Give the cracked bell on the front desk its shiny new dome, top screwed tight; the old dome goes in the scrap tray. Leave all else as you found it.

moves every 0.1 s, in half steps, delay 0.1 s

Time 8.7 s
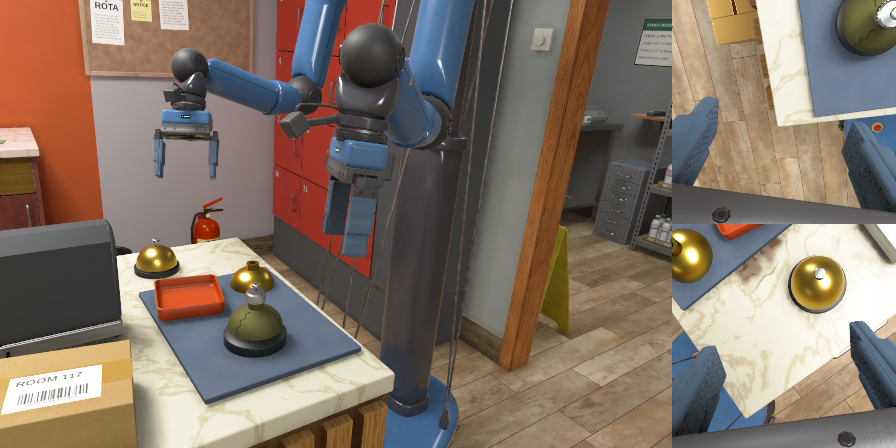C519 R429568501505589455401500490094e483532580 L506561403491599487478511597094e542531479

hold
B500502505
B500506519
L501500499 B500512537
B499517552
B499519559
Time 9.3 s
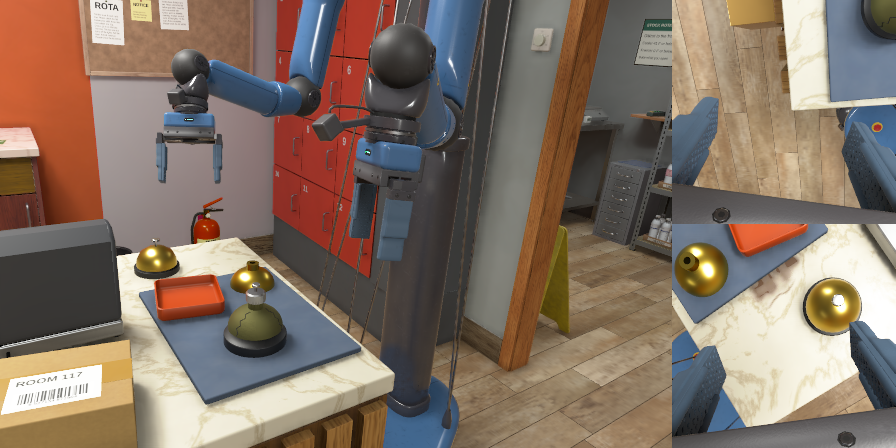C519 R437569486510589456402501480094e483532571 L523560397493599486468511594094e552531475

B499519559
B499517553
B499513541
B499507524
hold
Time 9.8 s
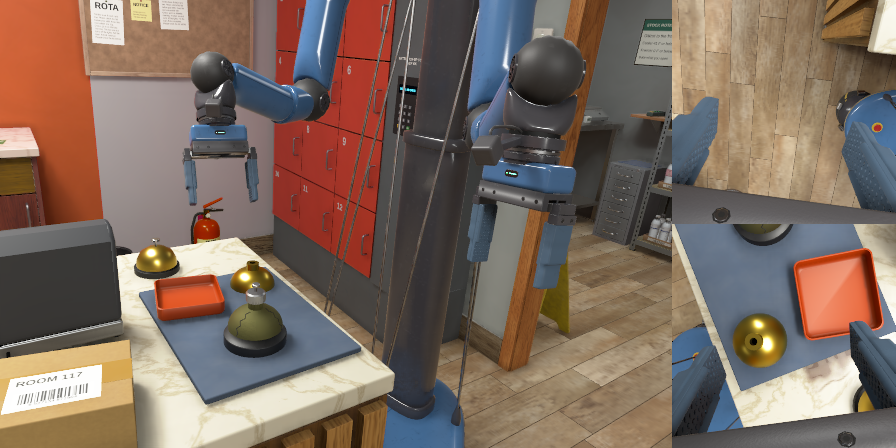C519 R457568461516590459407500463094e487532554 L558561388495599485452510587094e571531472

hold
hold
hold
hold
hold
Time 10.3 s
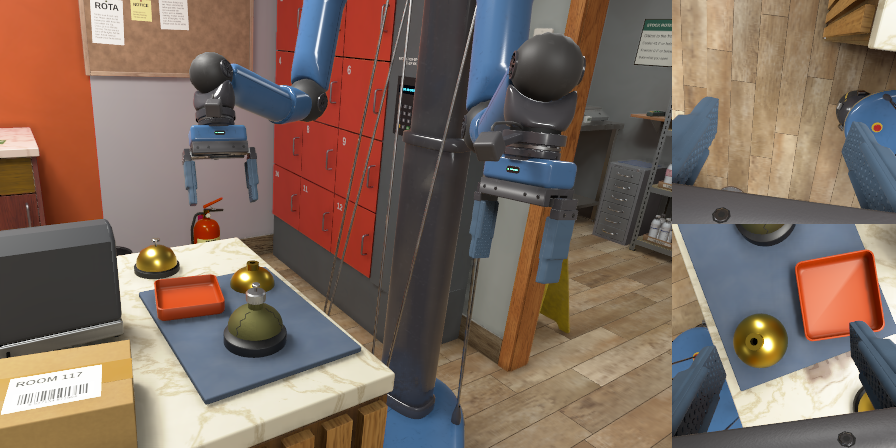C519 R456568463517589458407500463094e487532554 L557561389495599485453511587094e571531472

R503498500
hold
hold
hold
L500500500
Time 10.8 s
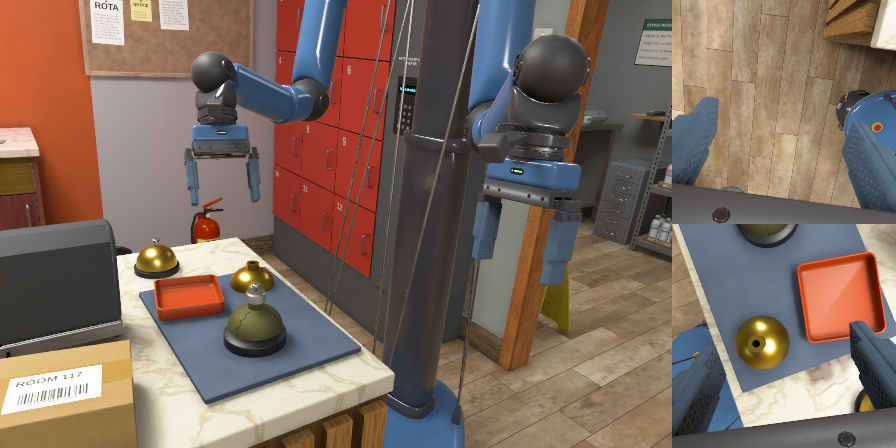C519 R456568462517589458407500463094e487532554 L557561389495599485453511587094e571531472

R501498499 L501506499
Re499510499 L501512499e500512500
Re498520496 L501516501e500520500
Re497524495 L499518501e500524500
Re497524495 L499524501e500526500
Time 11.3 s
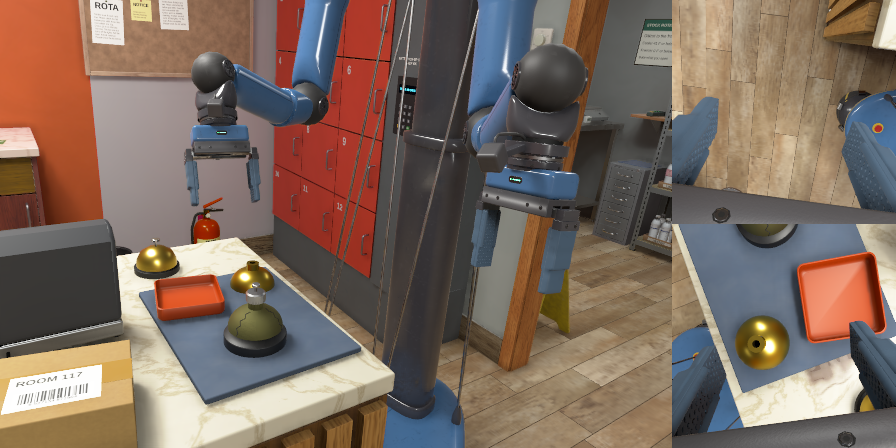C519 R457568462517589458407500463094e486535553 L557564389495599485453511587094e571534472

R499498501e495530493 L500530500e500532500
Re495534490 L500534500e500536500
Re494536489 L500536500e500538500
Re492536488 L500538500e500540500
Re491536486 L500542500e500542500
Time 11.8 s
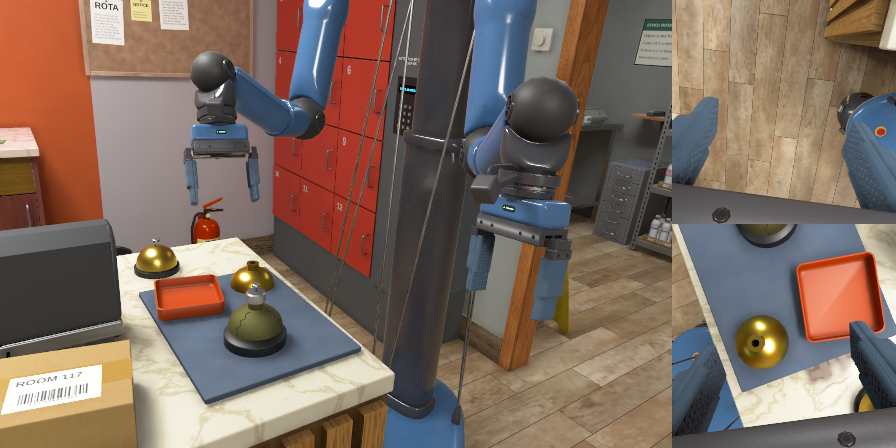C519 R456568462517589458407500463094e485544551 L557574389495599485453511587094e571544472

Re492536485 L500542500e500540500
Re492536485 L500540500e500540500
Re491536484 L500538500e500540500
Re491534484 L501538501e500540500
Re491534484 L501536501e500538500
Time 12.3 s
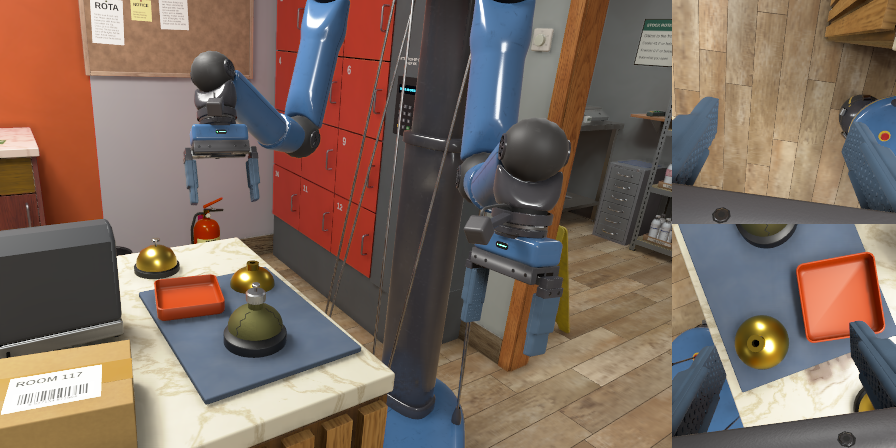C519 R456568462517589458407500463094e483554547 L557586389495599485453511587094e571555472

R500500500e492530485 L500532500e500534500
Re492524488 L500528500e499530499
Re494520489 L500522500e500524500
R500500500e495516490 L500518500e500518500
Re497510495 L500512500e500512500
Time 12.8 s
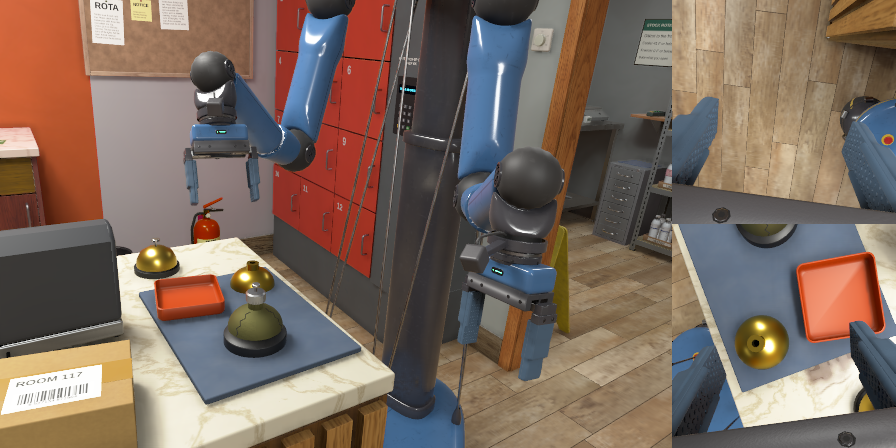C519 R456568462517589458407500463094e480561543 L557593389495599485453511587094e571563472

L500508500e500508500
hold
hold
hold
R505502491500498500500 L492500506496502502500
R513502479500498500472 L479500511492506503500
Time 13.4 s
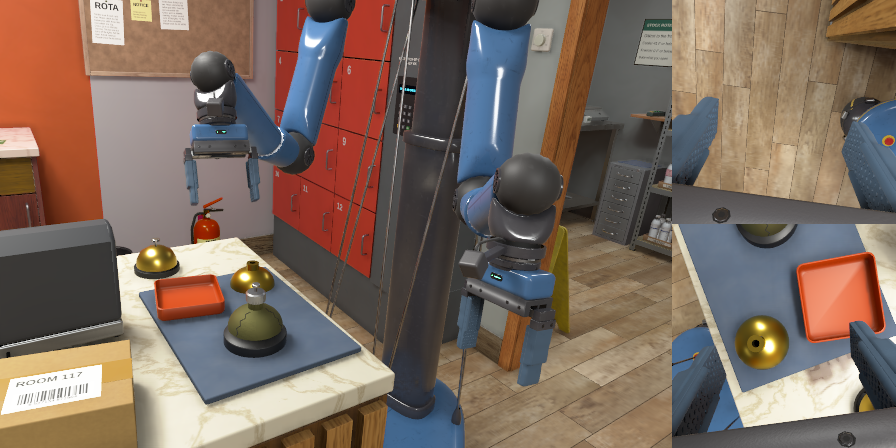C519 R457568462517589458407500463094e480561542 L557594389495599485453511587094e571564473

R522500461503500503500 L460498518485508508500
R530500443506504503500 L446498524478510513500
R537502426510514504500 L441498527475508518500
R541504416512524508500 L442498526476506524500
R543512413513530509500 L443498524476504527500
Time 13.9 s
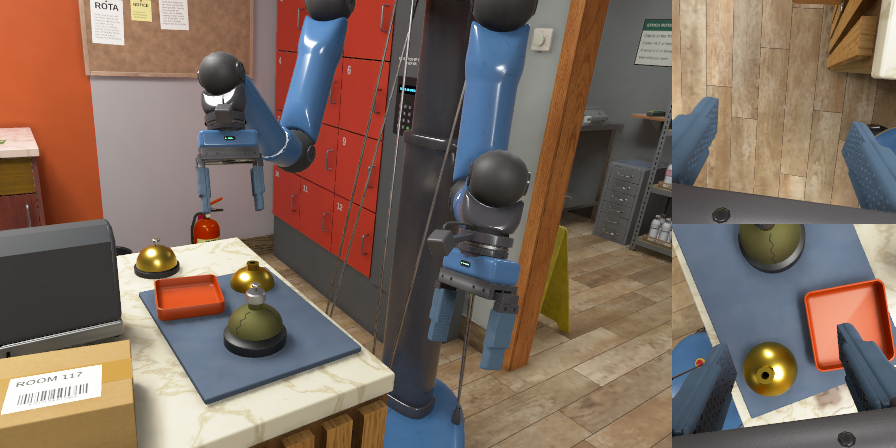C519 R464569447512592463405500469066e482556530 L544593395482593468457522588094e573567488

R541522416513530509500 L445496523479502529500
R538528424510528509500 L447494523480502531500
R533532433507522507500 L446494524482502532500
R524530449504512504500 L443494527485502532500
R516524464501506501500 L442494529486502533500
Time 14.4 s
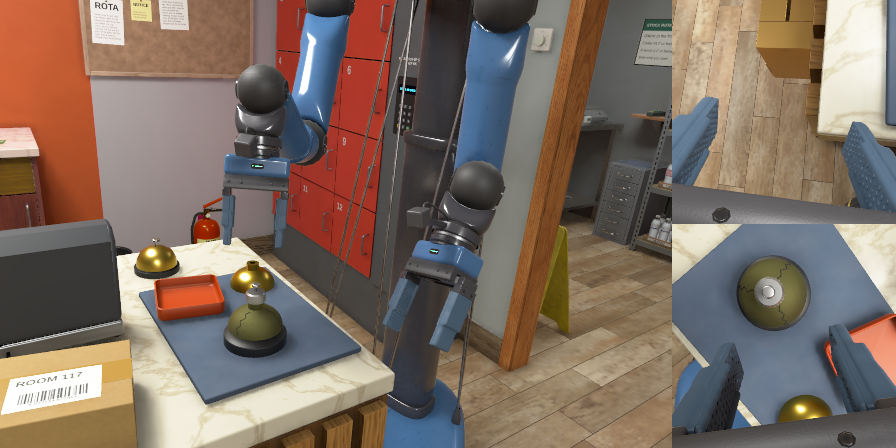C519 R475576426497596472400495492066e488548515 L529592401458577452452525584094e578567504

R510516480 L441494530488502535500
R505508491500500500500 L439494532491502535500
L438494533493502534500
L438492533492502536500
R500500500 L438492533492502536500
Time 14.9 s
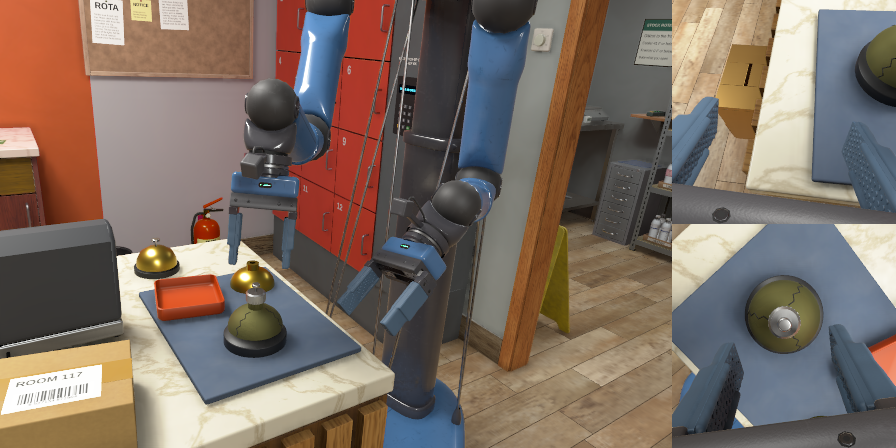C519 R477579422496596473400494494066e489547513 L512590410435555447446517583094e583565514

L437492535495502536500
L433492536499502534500
L429494541499504531500
L436496539500508521500
L447496533501510511500
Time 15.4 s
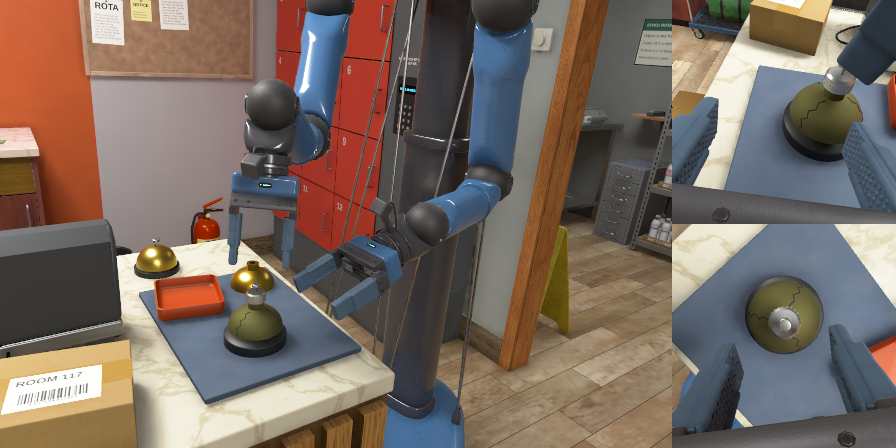C519 R477579422496596473400494494066e489547513 L494589420421531447445502583094e589565514

L460496523500508506500
L475498515500506503500
hold
L497500503
hold
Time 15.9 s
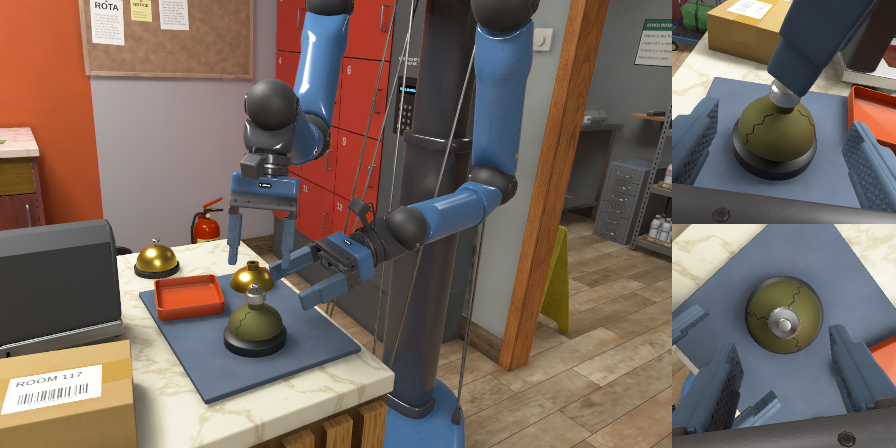C519 R477579422496596473400494494066e489547513 L486588424417528451449500586094e589565512

hold
R500508494504500498476 L491504495
R499518489511502499500 L481512488
R496528486521504497500 L468524479
R496534486531506495500 L459534471
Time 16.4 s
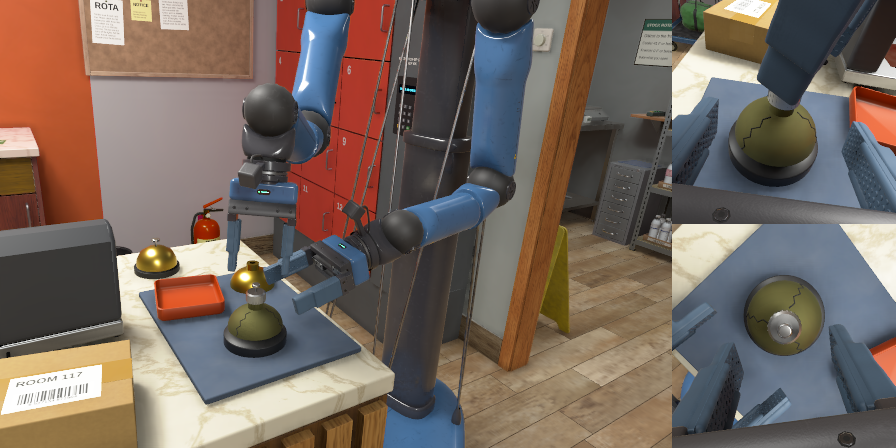C519 R476583420497598481400496495066e488542508 L482591422417528451449500586094e586566508

R497536489531506495500 L460532472499502499500
R500534492524504497500 L468526479
R500528497513502498500 L478518488500500500500
R501518501 L487508494
R500510503 L493504499
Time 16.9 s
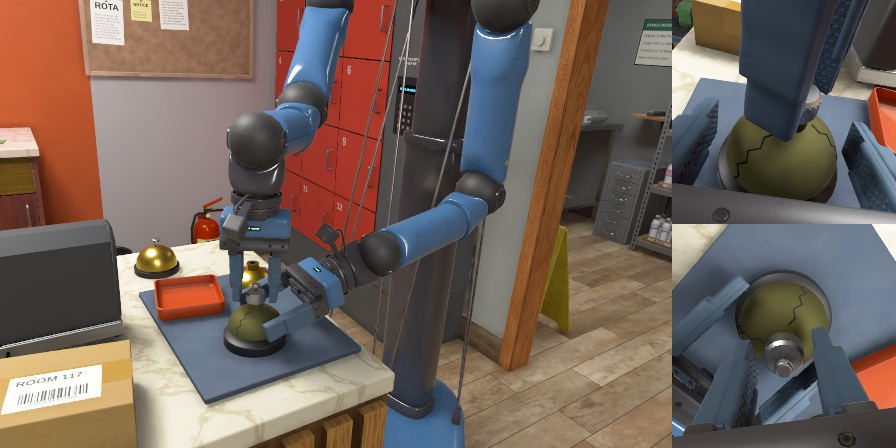C519 R476591418500600500400500498042e487530497 L474598417417528452450500587094e579567500

R500502503500500500500
R500500500
hold
hold
hold
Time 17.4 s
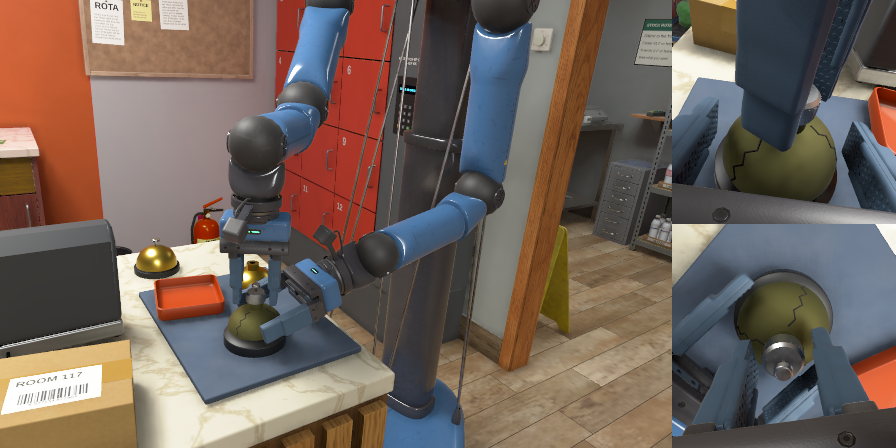C519 R476591418500600500400500498042e487529497 L474598417417528452450500587094e579567500

L501498501
R501500501500500500476 L501498501500500500476
hold
R500500500
hold
hold
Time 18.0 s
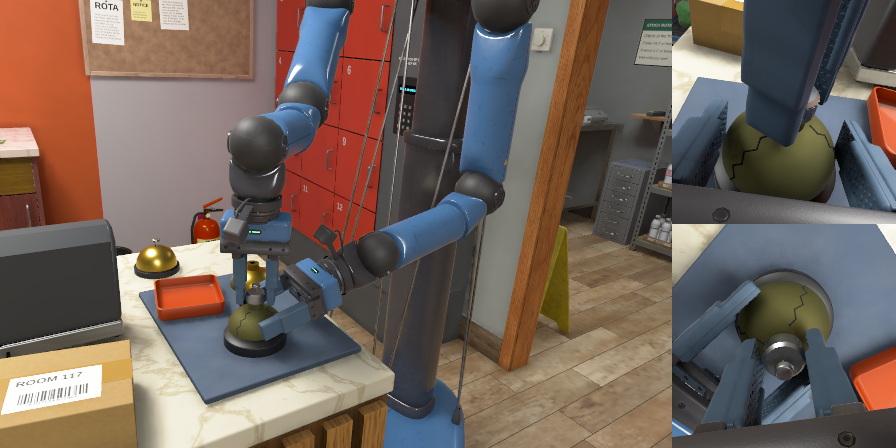C519 R476592418500600500400500498028e487529497 L474598417417528452450500587081e579567500

hold
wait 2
R500498500500484500500
R500498500500464500500
R500498500500436500500
R500498500499412499500
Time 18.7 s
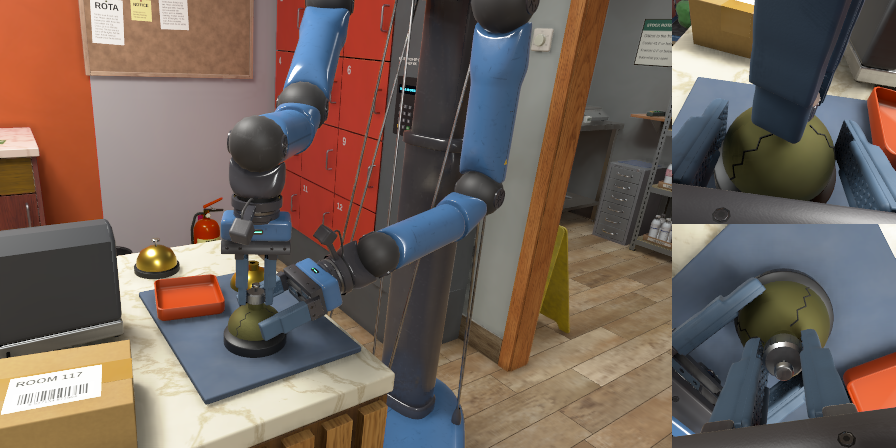C519 R476592418500600500402500478027e487530497 L474598417417528452450500587081e579567500

R500498500499398499500
R500498500500392500500
R500498500500392497500
R500498500500394497500
R500498500500392500500
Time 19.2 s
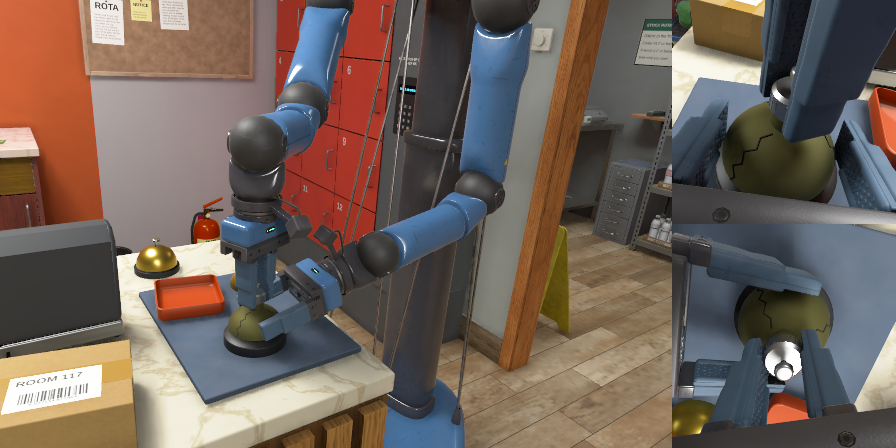C519 R476591418500600500463500407027e487530497 L474598417417528452450500586081e579567500

R501498501500392500500
R500498500501392499500
R500498500501392499500
R501498501501392499500
R501498501501392499500
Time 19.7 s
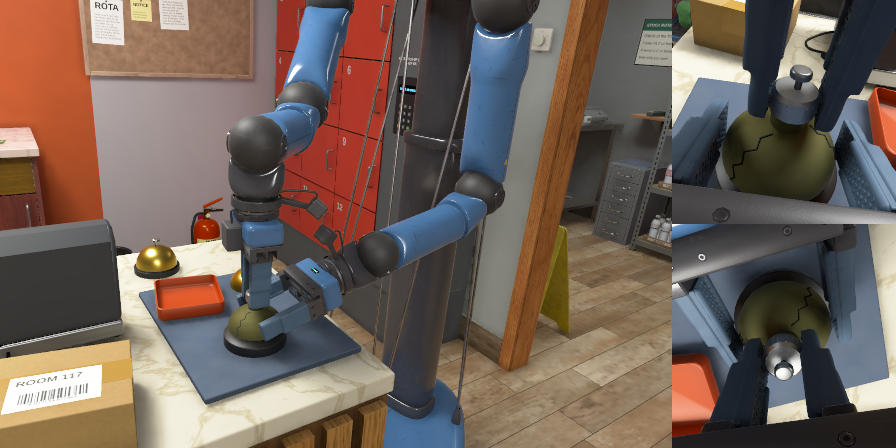C519 R476591418500600500561500420027e487530497 L474598417417528452450500587081e579567500

R501498501501392499500
R500498503501392499500
R500498503501392499500
R499498501501392499500
R499498501503392500500
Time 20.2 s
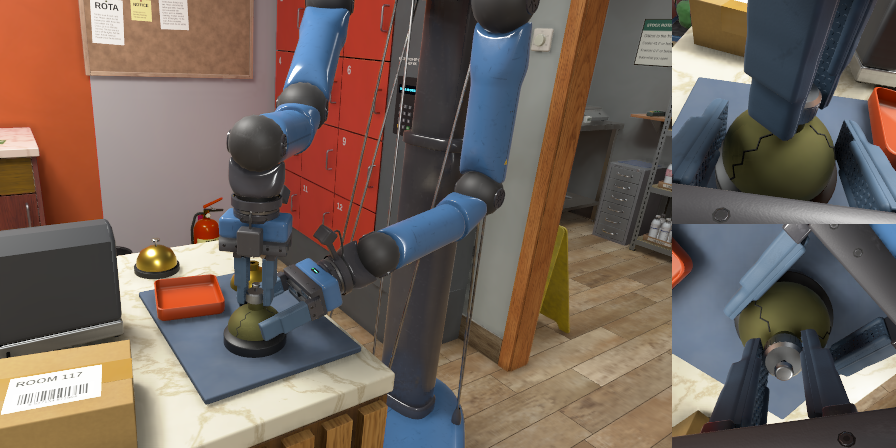C519 R476591418500600499599500511027e487530497 L474598417417528452450500587081e579567500

R499498501503392500500
R501498501501392499500
R501498501500392500500
R500498500500392500500
R500498500501392501500
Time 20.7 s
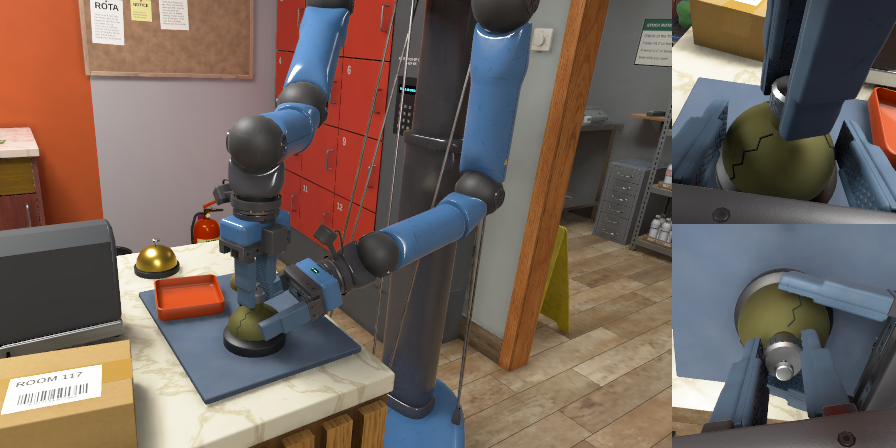C519 R476591418500600500543500590027e487529497 L474598417417528452450500587081e579567500

R500498500500392500500
R500498500500392500500
R500498500500392500500
R500498500500392500500
R500498500500396500500
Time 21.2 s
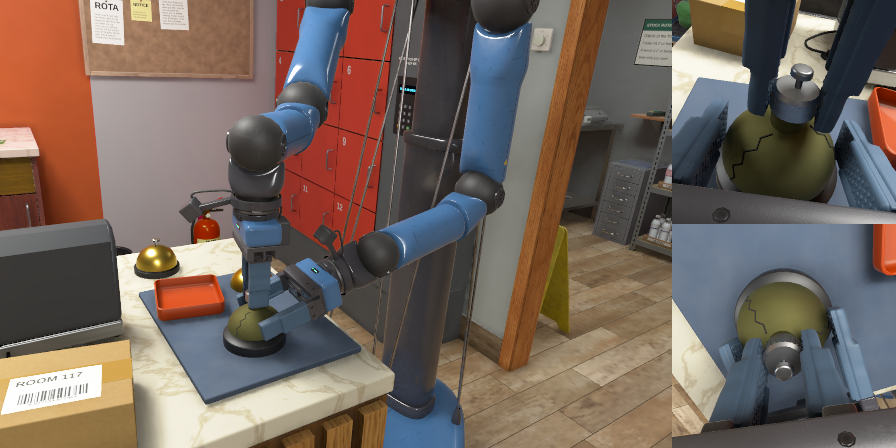C519 R476591418500600500445500583027e487530497 L474598417417528452450500587081e579567500

R500498500500404500500
R500498500500430500500
R500498500500456500512
R500498500500476500500
R500498500500490500500
